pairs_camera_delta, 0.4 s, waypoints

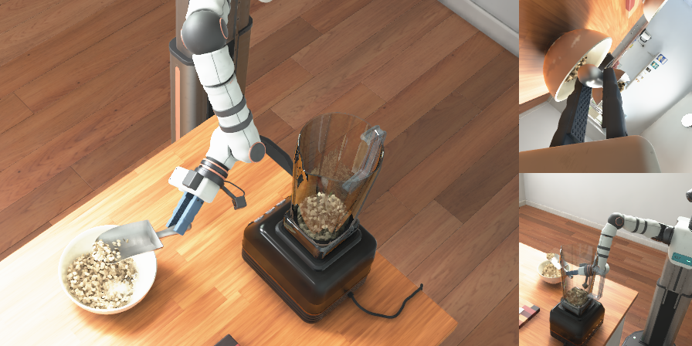R -166 113 1751, -50 85 -15, 58 20 -79, 21. Camera 1661, 8 -57 -82

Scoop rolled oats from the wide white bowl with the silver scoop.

position x=-9 y=-21 z=-13 rotation rx=-5.5 ry=-13.0 rz=+1.2 grip=-21
